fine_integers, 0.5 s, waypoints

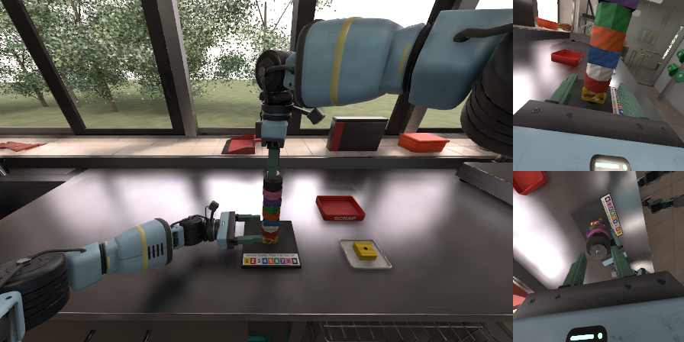R 553 -45 303, 0 -1 -100, -98 21 0, 44. L 551 -4 81, 6 -100 0, -100 -6 0, 72. Base. Camera 170 0 513, 86 0 -50, 0 -100 0
55329,-4454,30325,19697,-24400,33,4440,55072,-374,8056,12498,-11839,12545,7200,0,0,0

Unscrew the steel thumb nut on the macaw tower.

55345,-4352,28061,19698,-24413,48,440,55534,-6161,7161,12550,-11788,12611,3200,3,2,0
